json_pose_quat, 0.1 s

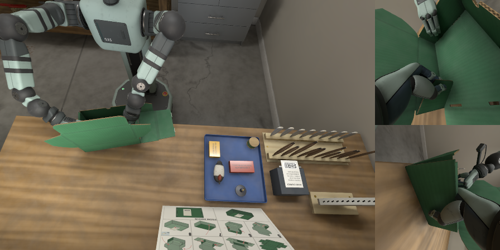R 596 -65 854, 49 19 -85, -29 96 5, 3, tips 14 31 103, 15 47 103, 4 48 104, -11 49 101. L 558 130 863, 10 16 -98, -71 70 4, 0, tips 15 -33 103, 18 -43 106, 4 -39 103, -10 -37 101. Base. Camera 857 367 1687, -41 3 -91, -9 99 7
{"right": {"position": [0.596, -0.065, 0.854], "rotation": [0.267, -0.135, 0.952, 0.063], "gripper": 0.003, "thumb": [0.014, 0.031, 0.103], "index": [0.015, 0.047, 0.103], "middle": [0.004, 0.048, 0.104], "ring": [-0.011, 0.049, 0.101]}, "left": {"position": [0.558, 0.130, 0.863], "rotation": [0.077, -0.384, 0.919, 0.054], "gripper": 0.000, "thumb": [0.015, -0.033, 0.103], "index": [0.018, -0.043, 0.106], "middle": [0.004, -0.039, 0.103], "ring": [-0.010, -0.037, 0.101]}, "base": [0.000, 0.000, 0.000]}

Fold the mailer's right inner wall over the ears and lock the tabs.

{"right": {"position": [0.599, -0.062, 0.851], "rotation": [0.273, -0.130, 0.953, 0.033], "gripper": 0.000, "thumb": [0.019, 0.068, 0.080], "index": [0.017, 0.030, 0.095], "middle": [0.004, 0.039, 0.100], "ring": [-0.010, 0.046, 0.100]}, "left": {"position": [0.558, 0.130, 0.860], "rotation": [0.076, -0.383, 0.919, 0.056], "thumb": [0.018, -0.069, 0.080], "index": [0.014, -0.016, 0.090], "middle": [0.005, -0.030, 0.097]}}
